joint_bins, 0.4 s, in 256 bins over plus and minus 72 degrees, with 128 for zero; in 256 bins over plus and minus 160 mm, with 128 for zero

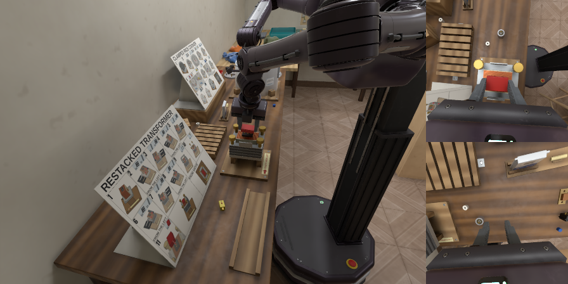R joints 105 57 -126 122 -66 -5 -12, 374 -240 141, 0 1 -100, -28 -96 0, 34. L joints 100 37 -115 114 -50 7 -120, 410 38 177, -4 -36 -93, -96 27 -7, 46. Torso joints 788. Base. Camera 514 775 629, 3 -82 -57, -100 0 -6

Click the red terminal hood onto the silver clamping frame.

128 128 128 128 128 128 128 78 127 129 128 129 129 127 127 85 128 128 128 128
